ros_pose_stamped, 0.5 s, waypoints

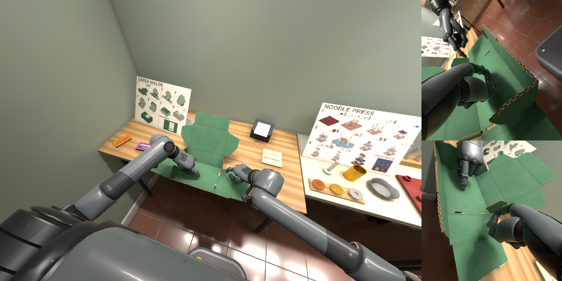R 457 4 844, 5 6 -100, 70 71 7, 0, tips 36 77 94, 29 110 120, 6 40 65, -13 38 60. L 455 255 819, 18 6 -98, -2 100 6, 0, tips 35 -78 94, 30 -110 120, 6 -40 65, -13 -38 60. Head 18 47. Camera 123 25 1454, 65 21 -73, 31 -95 0
right_pose: {position: {x: 0.4566, y: 0.0044, z: 0.8436}, orientation: {x: 0.381, y: 0.924, z: 0.035, w: 0.011}}
right_gripper: {position: 0.0000}
right_thumb: {thumb_x: 0.0356, thumb_y: 0.0773, thumb_z: 0.0943}
right_index: {index_x: 0.0295, index_y: 0.1095, index_z: 0.1203}
right_middle: {middle_x: 0.0056, middle_y: 0.0403, middle_z: 0.0646}
right_ring: {ring_x: -0.0130, ring_y: 0.0376, ring_z: 0.0596}
left_pose: {position: {x: 0.4550, y: 0.2547, z: 0.8186}, orientation: {x: -0.009, y: 0.995, z: 0.029, w: 0.090}}
left_gripper: {position: 0.0000}
left_thumb: {thumb_x: 0.0351, thumb_y: -0.0776, thumb_z: 0.0940}
left_index: {index_x: 0.0296, index_y: -0.1103, index_z: 0.1203}
left_middle: {middle_x: 0.0056, middle_y: -0.0404, middle_z: 0.0647}
left_ring: {ring_x: -0.0130, ring_y: -0.0377, ring_z: 0.0597}
head: {pan: 0.312, tilt: 0.820}

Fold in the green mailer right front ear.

right_pose: {position: {x: 0.4334, y: -0.0222, z: 0.8360}, orientation: {x: 0.279, y: 0.959, z: 0.030, w: 0.032}}
right_thumb: {thumb_x: 0.0356, thumb_y: 0.0773, thumb_z: 0.0941}
right_index: {index_x: 0.0296, index_y: 0.1096, index_z: 0.1203}
right_middle: {middle_x: 0.0056, middle_y: 0.0400, middle_z: 0.0653}
right_ring: {ring_x: -0.0128, ring_y: 0.0376, ring_z: 0.0596}
left_pose: {position: {x: 0.4541, y: 0.2553, z: 0.8088}, orientation: {x: -0.011, y: 0.995, z: 0.047, w: 0.090}}
left_index: {index_x: 0.0296, index_y: -0.1075, index_z: 0.1223}
left_middle: {middle_x: 0.0056, middle_y: -0.0405, middle_z: 0.0647}
left_ring: {ring_x: -0.0128, ring_y: -0.0378, ring_z: 0.0596}
